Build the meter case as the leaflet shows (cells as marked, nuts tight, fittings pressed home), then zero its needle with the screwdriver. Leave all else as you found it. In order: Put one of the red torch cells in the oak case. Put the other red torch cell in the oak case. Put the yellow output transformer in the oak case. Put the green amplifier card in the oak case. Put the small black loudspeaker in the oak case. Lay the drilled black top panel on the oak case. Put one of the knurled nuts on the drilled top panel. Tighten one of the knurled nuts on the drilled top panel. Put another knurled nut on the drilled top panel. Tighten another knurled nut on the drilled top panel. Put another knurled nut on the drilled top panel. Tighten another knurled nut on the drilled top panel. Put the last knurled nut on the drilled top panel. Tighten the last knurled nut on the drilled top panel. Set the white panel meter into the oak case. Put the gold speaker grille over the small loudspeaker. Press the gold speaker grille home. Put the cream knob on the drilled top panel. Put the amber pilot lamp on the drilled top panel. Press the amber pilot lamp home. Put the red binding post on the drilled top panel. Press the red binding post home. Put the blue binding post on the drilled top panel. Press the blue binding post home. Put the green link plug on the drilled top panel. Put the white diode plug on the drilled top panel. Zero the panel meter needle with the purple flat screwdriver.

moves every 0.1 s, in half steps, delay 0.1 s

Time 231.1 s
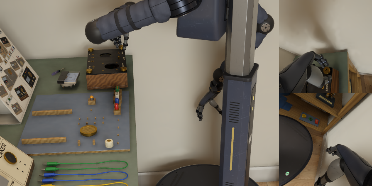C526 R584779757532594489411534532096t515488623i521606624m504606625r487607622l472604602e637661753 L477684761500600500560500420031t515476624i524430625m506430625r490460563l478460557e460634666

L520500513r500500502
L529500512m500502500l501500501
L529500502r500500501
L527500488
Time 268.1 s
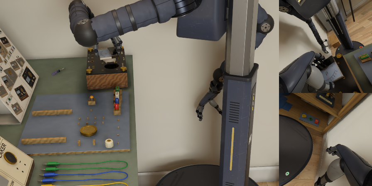C526 R584779757532594489411534532096t515488623i521606624m504606625r487607622l472604602e637661753 L464672711500600500402500480074t515496625i521408626m504407625r488407622l473409609e455624632

L512516501500520500500
L506514499
hold
L500500500
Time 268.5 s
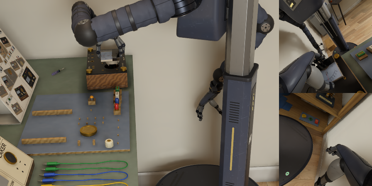C526 R584779757532594489411534532096t515488623i521606624m504606625r487607622l472604602e637661753 L466675711500600500400500492074t515496624i521408626m504407625r488407622l473409609e454625636

hold
L500500500t502471498i499514501m500510500
L498510499
L494524498502500501500
L494530498e502506497
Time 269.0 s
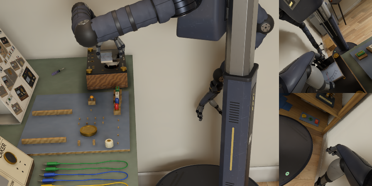C526 R584779757532594489411534532096t515488623i521606624m504606625r487607622l472604602e637661753 L466676711500600500400500492074t516496625i521408626m504407625r488407621l473409609e455626636

L498530499e503508500
L500520500e502506501
L502510501
L500504500
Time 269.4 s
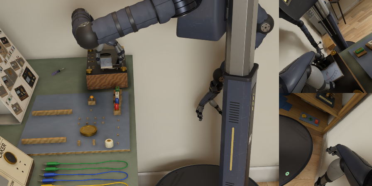C526 R584779757532594489411534532096t515488623i521606624m504606625r487607622l472604602e637661753 L465682711500600500400500492074t516496625i520408626m504407625r488407621l473409609e455628636

L501506498t499471497m500510499
hold
L500504500
L500504500
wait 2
L500498500
L500492500
